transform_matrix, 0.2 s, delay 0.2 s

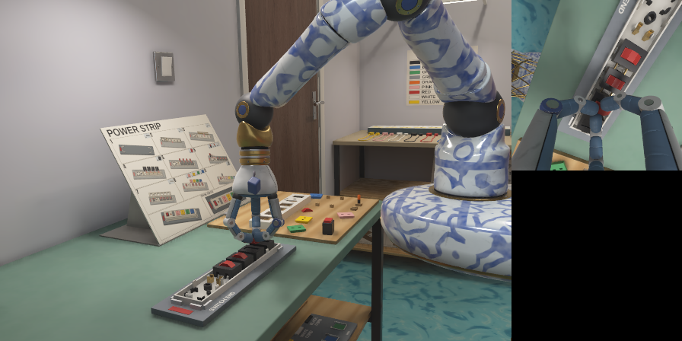R 415 294 51, -4 15 -99, 100 -4 -5, 8, tips 0 -6 131, 14 7 132, -14 6 132. Base. Camera 10 1021 348, 47 -86 -19, -88 -47 -4
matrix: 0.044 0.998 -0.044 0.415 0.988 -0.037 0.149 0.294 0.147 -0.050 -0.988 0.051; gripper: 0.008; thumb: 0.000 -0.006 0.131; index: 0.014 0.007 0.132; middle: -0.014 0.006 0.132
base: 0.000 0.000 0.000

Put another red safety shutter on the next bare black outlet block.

matrix: 0.046 0.998 -0.042 0.415 0.988 -0.039 0.152 0.294 0.150 -0.049 -0.988 0.048; gripper: 0.000; index: 0.010 0.006 0.130; middle: -0.011 0.006 0.131
